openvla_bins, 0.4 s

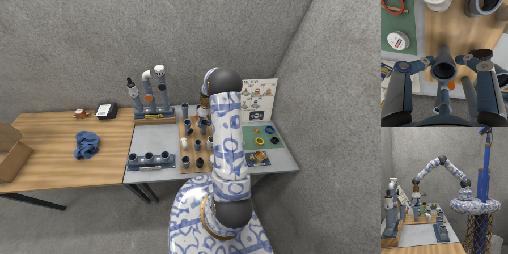R 86 -23 901, 0 62 78, -96 -22 18, 49, tips 0 -31 147, 29 16 147, -29 16 147. Base. Camera 796, 0 -62 -78

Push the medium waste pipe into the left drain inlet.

128 130 130 128 128 128 43 128 147 118 106 115 114 150 115 114 128 128 128
